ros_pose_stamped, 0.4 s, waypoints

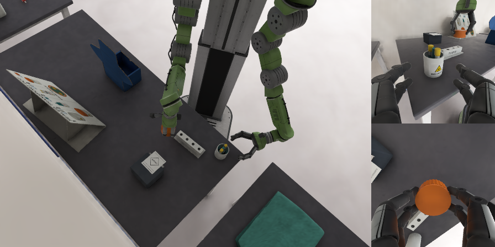R 429 -164 107, -2 -2 -100, -96 -26 2, 53, tips 19 -34 146, 18 35 146, -18 34 146, -18 -34 146. L 412 194 54, 48 -85 -23, -87 -49 0, 89, tips 18 53 146, 18 -52 147, -18 -52 147, -18 52 147. Base. Camera 1041 -38 1372, -46 -3 -89, -24 97 9
right_pose: {position: {x: 0.4294, y: -0.1639, z: 0.1067}, orientation: {x: 0.795, y: -0.607, z: -0.002, w: 0.013}}
right_gripper: {position: 0.0526}
right_thumb: {thumb_x: 0.0192, thumb_y: -0.0340, thumb_z: 0.1459}
right_index: {index_x: 0.0184, index_y: 0.0345, index_z: 0.1459}
right_middle: {middle_x: -0.0184, middle_y: 0.0341, middle_z: 0.1459}
right_ring: {ring_x: -0.0184, ring_y: -0.0341, ring_z: 0.1460}
left_pose: {position: {x: 0.4119, y: 0.1942, z: 0.0541}, orientation: {x: 0.675, y: -0.396, z: 0.537, w: 0.315}}
left_gripper: {position: 0.0894}
left_thumb: {thumb_x: 0.0184, thumb_y: 0.0530, thumb_z: 0.1465}
left_index: {index_x: 0.0184, index_y: -0.0524, index_z: 0.1469}
left_middle: {middle_x: -0.0184, middle_y: -0.0524, middle_z: 0.1469}
left_ring: {ring_x: -0.0184, ring_y: 0.0524, ring_z: 0.1469}
base: {forward: 0.0000, left: 0.0000, turn_left: 0.000}

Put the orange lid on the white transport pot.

right_pose: {position: {x: 0.4352, y: -0.0847, z: 0.1232}, orientation: {x: 0.956, y: -0.291, z: -0.008, w: 0.011}}
right_gripper: {position: 0.0377}
right_thumb: {thumb_x: 0.0185, thumb_y: 0.0035, thumb_z: 0.1314}
right_index: {index_x: 0.0184, index_y: -0.0176, index_z: 0.1201}
right_middle: {middle_x: -0.0184, middle_y: -0.0179, middle_z: 0.1200}
right_ring: {ring_x: -0.0184, ring_y: 0.0179, ring_z: 0.1201}
left_pose: {position: {x: 0.4122, y: 0.1944, z: 0.0545}, orientation: {x: 0.675, y: -0.396, z: 0.537, w: 0.314}}
left_gripper: {position: 0.0896}
left_thumb: {thumb_x: 0.0184, thumb_y: 0.0538, thumb_z: 0.1467}
left_index: {index_x: 0.0184, index_y: -0.0526, index_z: 0.1469}
left_middle: {middle_x: -0.0184, middle_y: -0.0526, middle_z: 0.1469}
left_ring: {ring_x: -0.0184, ring_y: 0.0526, ring_z: 0.1469}
